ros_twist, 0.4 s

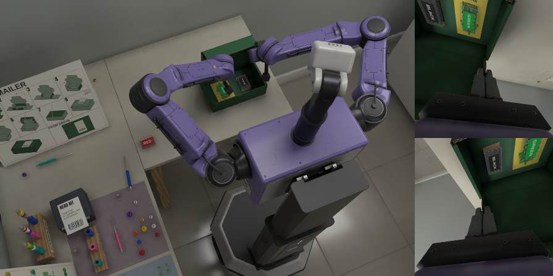R 514 -96 955, 54 -5 -84, 9 100 0, 6. L 514 104 955, 54 4 -84, -8 100 0, 6. Base. Camera -304 433 2321, 37 -15 -91, -37 -93 0

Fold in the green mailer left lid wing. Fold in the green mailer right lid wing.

right_twist: {linear: {x: 0.087, y: -0.012, z: -0.060}, angular: {x: -0.04, y: -0.83, z: 0.14}}
right_gripper: {position: 0.000}
left_twist: {linear: {x: 0.085, y: 0.002, z: -0.062}, angular: {x: 0.04, y: -0.84, z: -0.13}}
left_gripper: {position: 0.000}
cmd_vel: {linear: {x: 0.000, y: 0.000}, angular: {z: 0.000}}
